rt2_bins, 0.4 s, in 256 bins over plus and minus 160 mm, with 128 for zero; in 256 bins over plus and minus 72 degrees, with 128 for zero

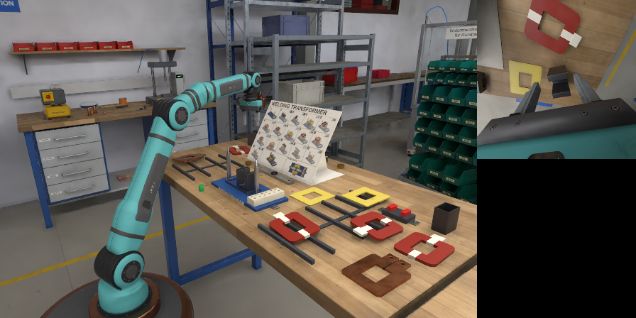R 918 45 127, -1 0 -100, -14 99 0, 66. Base. Camera -437 -1020 495, 72 62 -31, 64 -77 -3

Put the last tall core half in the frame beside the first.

0 132 129 123 128 128 127 102 128 128 128
